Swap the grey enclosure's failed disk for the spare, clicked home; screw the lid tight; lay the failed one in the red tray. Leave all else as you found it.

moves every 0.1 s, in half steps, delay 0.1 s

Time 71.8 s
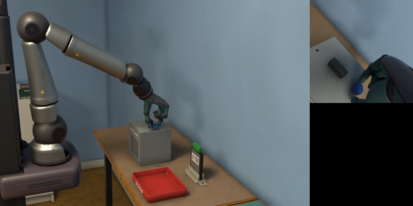C517 R504620580499600500584501555017t515524624i515569625m506543573r490540565l478540558e407528541

R502498500500570500500
R502498500500572500500l501500501
R500500498500576500500
R502498499500580498500
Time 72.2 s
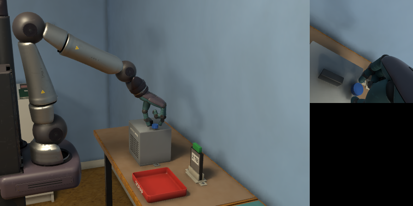C517 R504620581499600500598501518017t515524624i515569625m506544574r490540566l478539559e405528541

R503498497500584498500
R502498499500600498500
R503498497500622498500
R502500499498640500500
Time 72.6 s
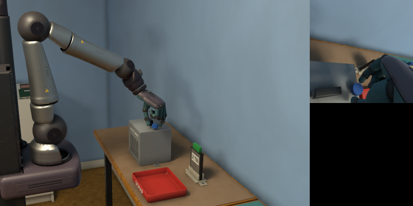C517 R504620581499600501596501472017t515524624i515569625m506544574r490540566l479539560e409528545

R500500498498650500500
R498502500498654500500
R498506500500656500500
R498506500500656502500
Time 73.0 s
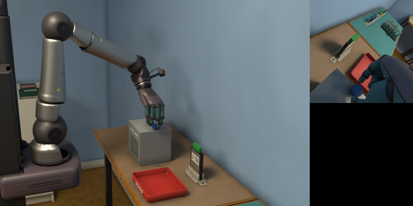C517 R504620581501600501536500407017t515524624i515569625m506544574r490540566l479539560e430530558

R498508500500654502500t500502500i500499500
R498506500500620502500t500505500i500496500
R496504499501574502500
R497500497t500505500i500496500
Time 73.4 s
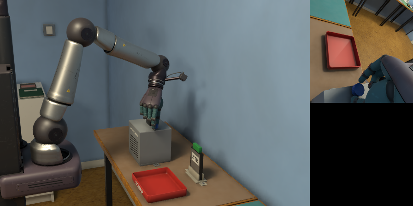C517 R504621581501600499459500409014t515527624i515567625m506544574r490540566l479539560e443535567

Ri500498500
Rt500504499i500497499m500500499l500500499
Rt501509497i501492498m500500497r500500497l500500498
Rt501513496i502489497l500500497
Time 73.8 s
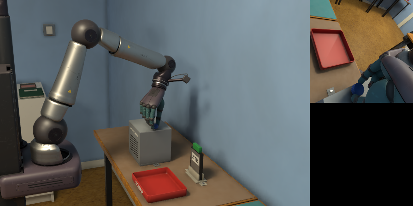C517 R504621581500600500451500413011t515529625i515566625m506544574r490540566l479539559e444535567

R499498498500500500500m500500497r500500497
R499498498500486500500t501513497i502489497m500500497r500500497l501501498
R499498498500442500500i501489497m500500497r500500497l501501498
R499498498500396500500m500500497l501501498
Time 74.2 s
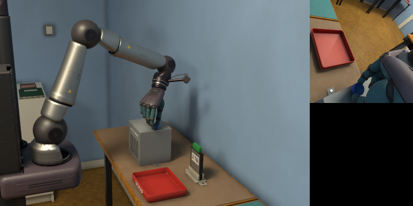C517 R504621581500600500459500409010t515530624i516565625m507544569r490540562l479540556e443535566

R499498498500364498500m500500497r500500497l500500498
R499498498500350498500
R499498498499348498500m500500497r500501497l500500498
R499498498498346500500
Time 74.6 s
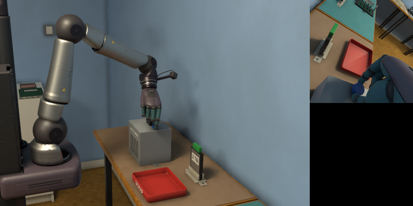C517 R504621581500600501527501404010t515530624i515564625m507544567r490540559l479540554e432531560

R499498498498346500500m500500497l500501498
R499498498499352498500
R499498498500372498500m500501498r499501499
R499498498500394498500
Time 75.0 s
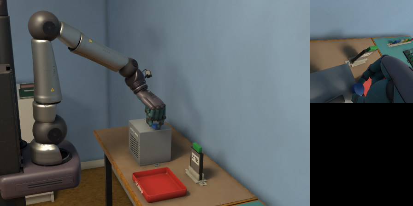C517 R504621581499600500594501465010t516530624i515565625m507544563r490541557l478541552e411528546

R499498498500410498500
R500498498502418499500r500501499l500501499
R500498498502426499500
R500498498502430499500t499511497r500501499l500500499
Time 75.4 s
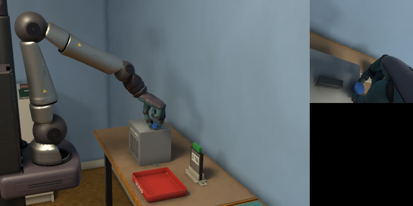C517 R504621581499600500600501509010t516531624i515566625m507545563r490542556l478542551e406528543

R500498498500434498500
R500498498500434498500
R500500498500432500500
R500500498500428500500
